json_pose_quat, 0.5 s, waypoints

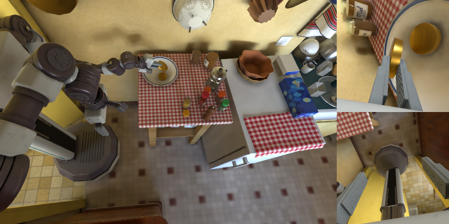R 424 -138 1238, 0 0 -100, 0 -100 0, 104. L 653 321 923, 80 25 -55, -52 -17 -84, 13. Camera 583 -387 1856, 9 39 -92, 99 -7 7
{"right": {"position": [0.424, -0.138, 1.238], "rotation": [0.000, 1.000, 0.000, -0.001], "gripper": 0.104}, "left": {"position": [0.653, 0.321, 0.923], "rotation": [0.381, -0.711, 0.518, -0.284], "gripper": 0.013}}

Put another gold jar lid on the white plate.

{"right": {"position": [0.424, -0.138, 1.239]}, "left": {"position": [0.665, 0.345, 0.920], "rotation": [0.379, -0.726, 0.508, -0.266], "gripper": 0.009}}
